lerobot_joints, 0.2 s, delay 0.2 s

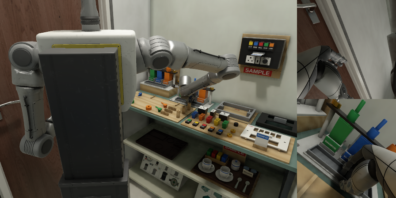R joints 32 74 -72 100 12 -56 109, 604 -527 29, 11 -9 -99, 80 -59 14, 11, tips 16 37 134, 25 64 135, 7 64 135, -11 44 70. L joints -6 9 -18 136 -129 -96 -123, 204 317 441, -28 33 90, 0 -94 35, 104, tips 9 10 133, 25 -112 135, 6 -113 135, -11 -113 131. Torso joints 801. Base. Camera -701 -161 612, 92 -5 -39, -6 -100 0
{"right_j1.pos": 32.2, "right_j2.pos": 74.3, "right_j3.pos": -71.6, "right_j4.pos": 100.1, "right_j5.pos": 12.1, "right_j6.pos": -55.7, "right_j7.pos": 109.2, "right_grip.pos": 11, "right_thumb_x.pos": 16.3, "right_thumb_y.pos": 36.7, "right_thumb_z.pos": 133.8, "right_index_x.pos": 25.5, "right_index_y.pos": 64.1, "right_index_z.pos": 135.0, "right_middle_x.pos": 6.9, "right_middle_y.pos": 64.5, "right_middle_z.pos": 135.3, "right_ring_x.pos": -10.6, "right_ring_y.pos": 44.0, "right_ring_z.pos": 70.2, "left_j1.pos": -6.1, "left_j2.pos": 8.6, "left_j3.pos": -18.3, "left_j4.pos": 136.2, "left_j5.pos": -128.7, "left_j6.pos": -96.3, "left_j7.pos": -122.9, "left_grip.pos": 100, "left_thumb_x.pos": 8.8, "left_thumb_y.pos": 10.0, "left_thumb_z.pos": 133.1, "left_index_x.pos": 24.9, "left_index_y.pos": -112.4, "left_index_z.pos": 134.9, "left_middle_x.pos": 6.5, "left_middle_y.pos": -112.6, "left_middle_z.pos": 135.3, "left_ring_x.pos": -11.4, "left_ring_y.pos": -113.2, "left_ring_z.pos": 131.3, "t1.pos": 801.0, "forward.pos": 0.0, "left.pos": 0.0, "turn_left.pos": 0.0}

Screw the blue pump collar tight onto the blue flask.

{"right_j1.pos": 34.3, "right_j2.pos": 76.0, "right_j3.pos": -70.8, "right_j4.pos": 104.2, "right_j5.pos": 15.9, "right_j6.pos": -58.9, "right_j7.pos": 106.9, "right_grip.pos": 20, "right_thumb_x.pos": 15.3, "right_thumb_y.pos": 30.7, "right_thumb_z.pos": 133.8, "right_index_x.pos": 25.5, "right_index_y.pos": 71.1, "right_index_z.pos": 135.0, "right_middle_x.pos": 6.9, "right_middle_y.pos": 70.5, "right_middle_z.pos": 135.3, "right_ring_x.pos": -10.6, "right_ring_y.pos": 43.9, "right_ring_z.pos": 71.1, "left_j1.pos": -6.1, "left_j2.pos": 8.6, "left_j3.pos": -18.2, "left_j4.pos": 136.1, "left_j5.pos": -128.6, "left_j6.pos": -96.3, "left_j7.pos": -122.8, "left_grip.pos": 100, "left_thumb_x.pos": 8.8, "left_thumb_y.pos": 10.0, "left_thumb_z.pos": 133.1, "left_index_x.pos": 24.9, "left_index_y.pos": -112.4, "left_index_z.pos": 134.9, "left_middle_x.pos": 6.5, "left_middle_y.pos": -112.6, "left_middle_z.pos": 135.3, "left_ring_x.pos": -11.4, "left_ring_y.pos": -113.2, "left_ring_z.pos": 131.3, "t1.pos": 801.0, "forward.pos": -0.1, "left.pos": 0.1, "turn_left.pos": 0.0}
